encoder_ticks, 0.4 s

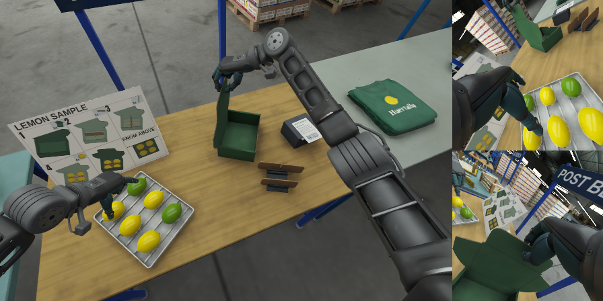R joints 67 26 -33 49 83 -71 -51, 744 -224 272, 16 22 -96, 54 80 27, 10, tips 16 37 123, 23 62 125, 6 61 124, -10 40 66. L joints 61 58 -72 110 70 -51 6, 534 177 156, 1 0 -100, -71 70 -1, 72, tips 15 12 123, 15 -105 124, 6 -44 75, -10 -40 66. Torso joints 377. Camera 226 -26 728, 51 -20 -83, -37 -93 0
2807,2339,1667,2610,2990,1239,1463,10,16,37,123,23,62,125,6,61,124,-10,40,66,2746,2710,1233,3297,2845,1464,2114,72,15,12,123,15,-105,124,6,-44,75,-10,-40,66,377

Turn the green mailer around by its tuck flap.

2798,2338,1669,2610,2989,1245,1457,16,15,31,125,23,62,126,6,62,126,-10,40,67,2746,2710,1233,3297,2845,1464,2114,72,15,12,123,15,-106,124,6,-43,75,-10,-40,66,377
